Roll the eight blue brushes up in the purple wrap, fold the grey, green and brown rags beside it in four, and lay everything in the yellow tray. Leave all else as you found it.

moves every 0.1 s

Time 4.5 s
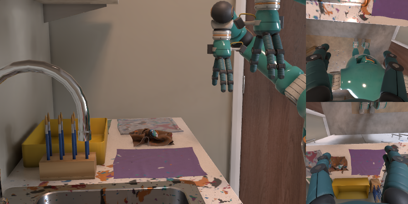C511 R556544564500600500510500401126t500425646i512574647m488574647e586510628 L570526490501600500489500599126t500575645i512426647m488426647e599496428

hold
B501498500
B505493500
B510487500
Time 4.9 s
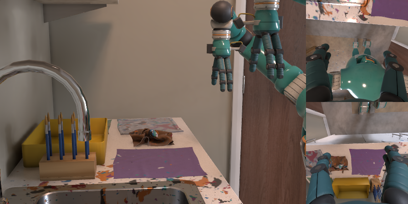C511 R555544566499600500510500401126t500425646i512574647m488574647e585510629 L569526491500600500489500599126t500575645i512426647m488426647e598496429

B514481500
B517475500
B521471501
B523468501
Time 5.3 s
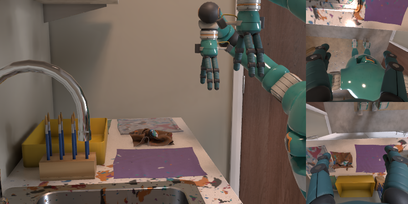C511 R545544576499600500510500401126t500425646i512574647m488574647e577510638 L560526501500600500489500599126t500575645i512426647m488426647e590496438

B524466500
B524466500
B524467500
B522469501
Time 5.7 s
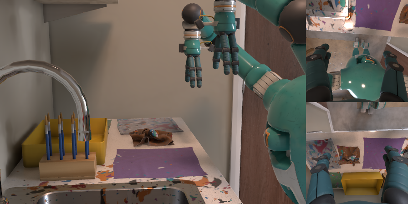C511 R532544590500600500510500401126t500425646i512574647m488574647e564510652 L547526515501600500489500599126t500575645i512426647m488426647e578496452

B519473501
B516478500
B512483500
B508489500
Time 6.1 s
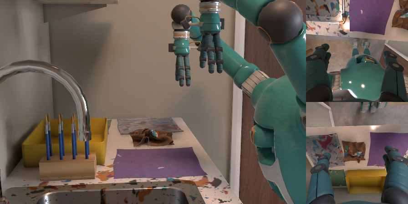C511 R525544598500600500510500401126t500425646i512574647m488574647e556510661 L539526524501600500489500599126t500575645i512426647m488426647e570496461

hold
hold
hold
hold
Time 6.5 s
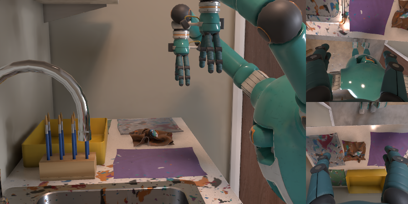C511 R525544598499600500510500401126t500425646i512574647m488574647e555510662 L540526523500600500489500599126t500575645i512426647m488426647e569496462

hold
L496503500500500502500t500497500i500503500m500503500
L493505498500500504500t500488500i500512500m500512500
L491506498499500506500t500488500i500512500m500512500
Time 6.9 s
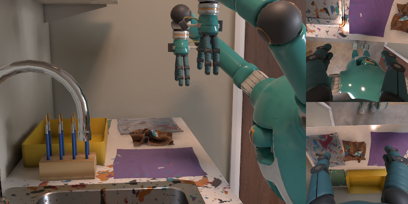C511 R525544599500600500510500401126t500425646i512574647m488574647e555510662 L537527523496600500489500599116t500567646i512434647m488434647e569497461

L489507498499500507500t500490500i500511500m500511500
L487509498499500507500t500493500i500511500m500511500
L486510497499500508500t500494500i500511500m500511500
L485510497499500509500t500495500i500511500m500511500
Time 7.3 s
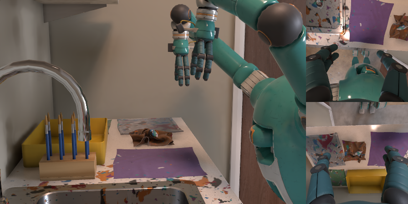C511 R524544599500600500510500401126t500425646i512574647m488574647e555510662 L531531522485599498489500599093t500557646i512448647m488448647e569498460

L484511497499500509500t500494500i500511500m500511500
L483512497499500510500t500493500i500511500m500511500
L482512497499500511500t500492500i500511500m500511500
L482513497499500511500t500491500i500512500m500512500e495510492
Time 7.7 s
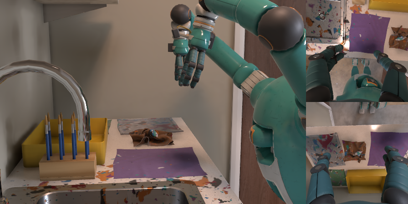C511 R524544599500600500510500401126t500425646i512574647m488574647e555510662 L523536521470595496489501599071t500549646i512461647m488461647e568500457

L481513496499500511500t500491500i500512500m500512500e494512492
L480514496499500512500t500491500i500512500m500512500e497509492
L479514496499500512500t500491500i500513500m500513500e499507493
L479515496499500512500t500489500i500508500m500508500
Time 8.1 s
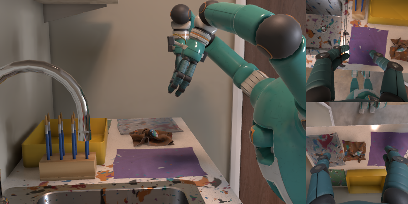C511 R524544599500600500510500401126t500425646i512574647m488574647e555510662 L514543519454588495489500599045t500538646i512476647m488476647e566504454

L478516496499500513500t500488499i500506499m500506499
L478515496499500513500t500487499i500504499m500504499
L478515496499500513500t500493500i500501500m500501500
L478515496498500513500t500494498i500507498m500507498
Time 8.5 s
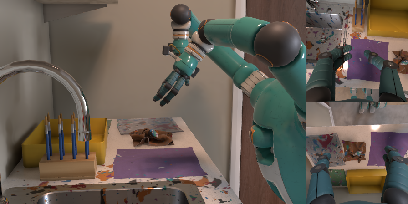C511 R524544599500600500510500401126t500425646i512574647m488574647e555510662 L504549517437577493489500599028t500525646i512480646m488480646e565508451

L478516496498500513500t500497500i500501500m500501500
L478516496499500513500t500494498i500504499m500504499
L479516495499500513500t500485495i500509497m500509497
L479515496499500512500t500500501i500499500m500499500e494509498
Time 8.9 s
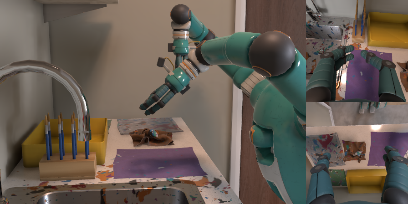C511 R524544599500600500510500401126t500425646i512574647m488574647e555510662 L494556515423564491489500599011t500515642i512487644m488487644e562513450

L479515496499500512500t500495499i500504499m500504499e493509499
L479515496499500512500t500506503i500494502m500494502e491512499
L480515496499501512500e491514499
L481514497499501512500t500504502
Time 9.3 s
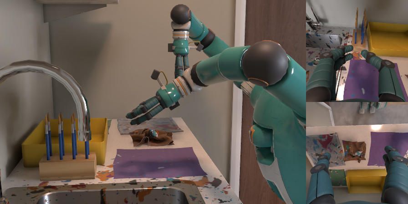C511 R524544599500600500510500401126t500425646i512574647m488574647e555510662 L484562513413549491489500599020t500519645i512482646m488482646e558518449

L481513497499500511500
L482513497499500510500
L483513497499500510500
L485511497499500509500e492508505
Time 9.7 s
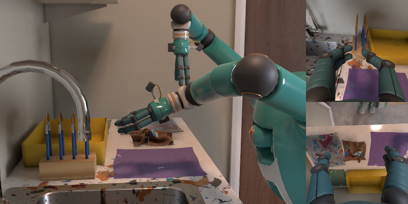C511 R524544599500600500510500401126t500425646i512574647m488574647e555510662 L476567512407535490489500599022t500520646i512481646m488481646e554525450

L486510497499500508500e493506506
L487509498499500508500e493508503
L488510498499500507500
L489507497499500506500
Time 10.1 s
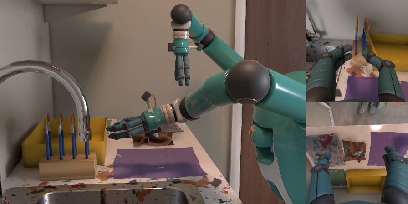C511 R524544599500600500510500401126t500425646i512574647m488574647e555510662 L471571511404524490489500599022t500520646i512481646m488481646e551528452

L491507498499500505500
L495503500
hold
hold
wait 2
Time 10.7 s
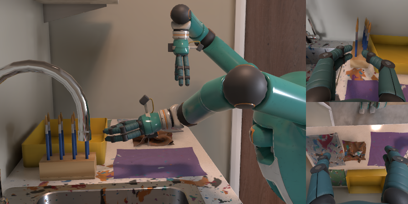C511 R524544599500600500510500401126t500425646i512574647m488574647e555510662 L469572511403521489489500599022t500520646i512481646m488481646e549531452

L497501500500503501500e503487504
L494501498500505501500e506475509
L496501498e506471512
L498500498500501499500e505474514
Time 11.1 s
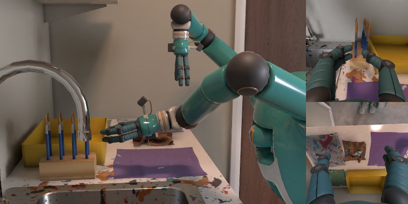C511 R524544599500600500510500401126t500425646i512574647m488574647e555510662 L467573510402520494494500600022t500520646i512481646m488481646e551522456

Le503484509
L500500499500500500500
hold
hold
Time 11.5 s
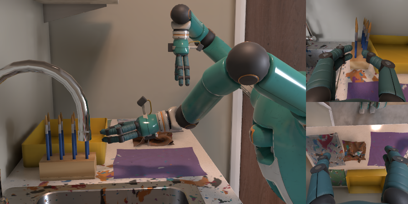C511 R524544599500600500510500401126t500425646i512574647m488574647e555510662 L467573510402520494494500600022t500520646i512481646m488481646e552519458

L500499500
R500503500e491512500 L500498500
R499508499e482526500 L500498500e503502498
R499513500500500499500e478534499 Le503505497
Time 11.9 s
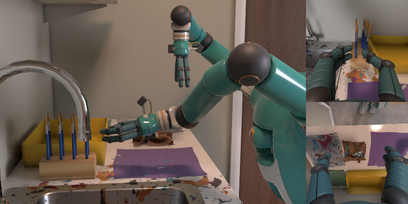C511 R524546598500600500510500401126t500425646i512574647m488574647e551515662 L467573510402520494494500600022t500520646i512481646m488481646e552519457

R499514500e478536498 Le504508495
R500516500e480536497 Le505510495
R501517500e487531498 Le505511495
R501516500e494522499 L500499500e505511495
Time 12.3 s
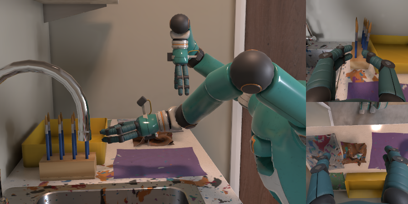C511 R524553599500600500510500401126t500425646i512574647m488574647e543530661 L467573510402521494494500600022t500520646i512481646m488481646e554524455

R501514500e497516500 Le504510496
R501512500e499513501 L500500500e504509496
R500509500e500509501 Le502507498
R500505500e500505501 L500501500
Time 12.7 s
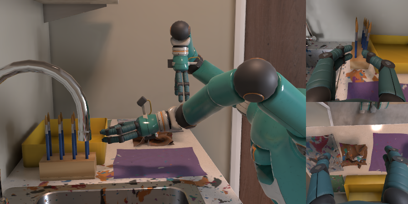C511 R524559599500600500510500401126t500425646i512574647m488574647e542536661 L467573510402520494494500600022t500520646i512481646m488481646e555528454

Re500502501
hold
hold
L497502498500502499500
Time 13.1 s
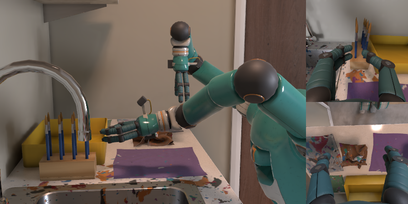C511 R524559599500600500510500401126t500425646i512574647m488574647e542537661 L467573510402520495495500600022t500520646i512481646m488481646e555528454

L493502497500504499500e502508489
R500500500 L490502496500506499500e502512486
L489503496500507499500e503512486
L489503496500506499500e503511488
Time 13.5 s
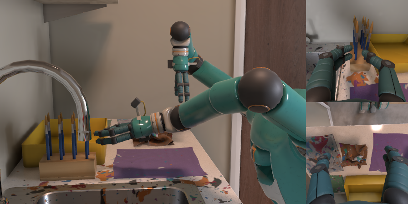C511 R524559599500600500510500401126t500425646i512574647m488574647e542536661 L463574508403522503503500600022t500520646i512481646m488481646e556532449

L489503496500505499500e501511491
L489502499e498509495
L489503500e495508499
L490503501e494505503
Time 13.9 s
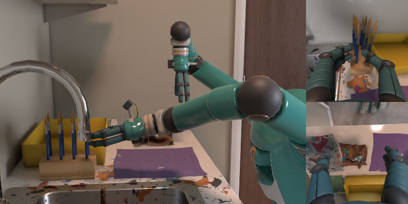C511 R524559599500600500510500401126t500425646i512574647m488574647e542537661 L458575508403523506507500600022t500520646i512481646m488481646e556536447

L490503501
L491502501
L493502501
hold
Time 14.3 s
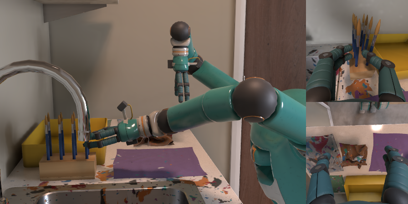C511 R524559599500600500510500401126t500425646i512574647m488574647e542537661 L454576508403523506507500600022t500520646i512481646m488481646e554537448

hold
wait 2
Lt500496500i500503500m500503500
Lt500495500i500504500m500504500
Lt500495500i500504500
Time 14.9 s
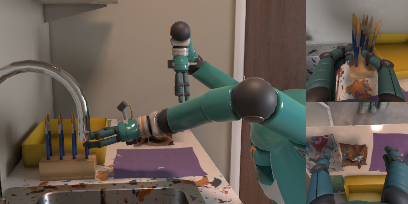C511 R524559599500600500510500401126t500425646i512574647m488574647e542537661 L454576508403523506507500600017t500517646i512483646m488483646e553537448

Lt500495500i500504500m500504500
Lt500495500i500504500m500504500
Lt500495500i500504500m500504500
Lt500495500i500504500m500504500
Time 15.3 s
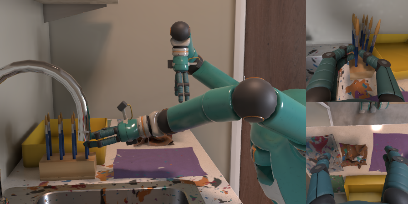C511 R524559599500600500510500401126t500425646i512574647m488574647e542537661 L454576508403523506507500600007t500511646i512488646m488488646e553537448

Lt500499500i500499500m500504500
Lt500497499i500502500m500501500
Lt500492496i500506498m500504498
Lt500487494i500509496m500508496
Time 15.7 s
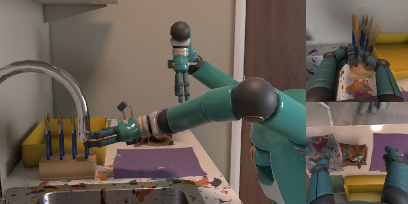C511 R524559599500600500510500401126t500425646i512574647m488574647e542537661 L454576508403523506507500600005t500510646i512488647m488489647e553537448

Lt500487494i500510496m500509496
Lm500509496
Li500510496
hold
Lm500508497
hold
L499499500
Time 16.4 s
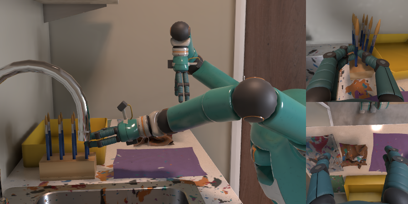C511 R524559599500600500510500401126t500425646i512574647m488574647e542537661 L454576508403523506507500600003t500509645i512489646m488490646e553537448

L499496500
L500492500
L500489500
L500486500
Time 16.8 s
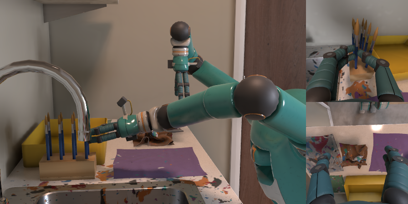C511 R524559599500600500510500401126t500425646i512574647m488574647e542537661 L454572508403523507507500600003t500509645i512489646m488490646e554536448

L500481500
L500476499
L500476499e506496497
L500479500
